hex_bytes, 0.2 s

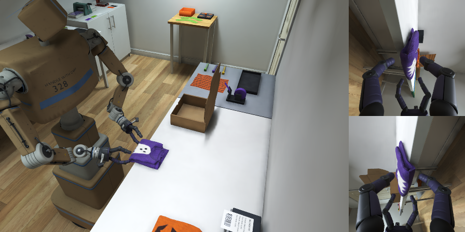R -239 934 775, 98 20 1, -20 98 0, 55, tips 0 -36 146, 0 35 146. L -189 933 900, 69 21 -69, 15 -98 -15, 56, tips 0 37 146, 0 -36 146. Base. Camera 947, 0 64 76, 100 0 0

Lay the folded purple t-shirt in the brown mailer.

8017EC86D80085A8149068008008008008008007F781386680185C7E88EF800800800800800800800800800
